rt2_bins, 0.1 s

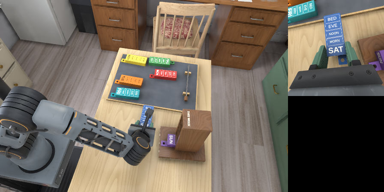R 517 147 57, 2 76 -65, 100 -2 0, 45. Base. Camera 567 -211 809, -8 56 -83, 99 17 1

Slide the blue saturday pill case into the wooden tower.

0 129 127 129 129 128 114 149 128 128 128
